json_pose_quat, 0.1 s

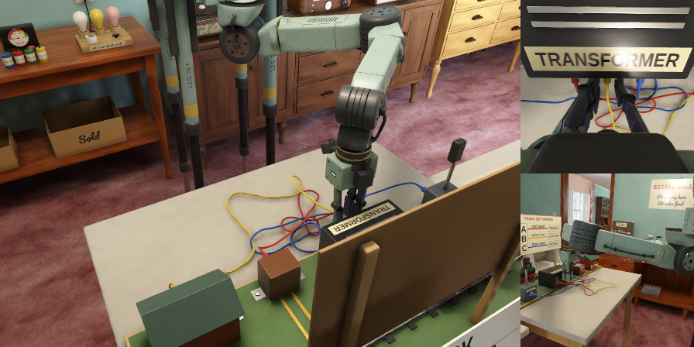R 762 -11 61, 3 0 -100, 7 -100 0, 24. Base. Camera 1258 -431 650, -72 33 -61, 42 91 -1
{"arm": {"position": [0.762, -0.011, 0.061], "rotation": [0.002, -0.999, -0.033, -0.015], "gripper": 0.024}, "base": [0.000, 0.000, 0.000]}

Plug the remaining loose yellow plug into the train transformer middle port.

{"arm": {"position": [0.744, -0.013, 0.091], "rotation": [-0.001, -0.999, -0.033, -0.037], "gripper": 0.060}}
